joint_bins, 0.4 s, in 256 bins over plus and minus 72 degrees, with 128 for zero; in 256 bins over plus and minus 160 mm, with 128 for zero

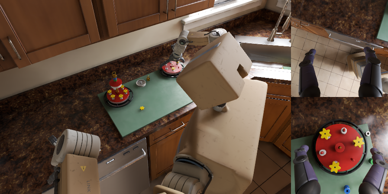R joints 110 70 -123 78 -60 -13 -129, 440 -646 75, 33 -33 -89, -71 -71 0, 126, tips 0 -88 137, 0 89 137. L joints 156 56 -126 120 -73 18 -128, 408 349 294, 46 -8 -88, -17 -98 0, 126, tips 0 75 146, 0 -74 147. Torso joints 567. Base. Camera 4 473 917, 37 -61 -70, -87 -49 -4

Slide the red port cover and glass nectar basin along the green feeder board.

127 126 128 126 128 128 130 255 128 128 128 128 128 128 128 128 128 128 128 128 128 255 128 128 128 128 128 128 128 128 128 128
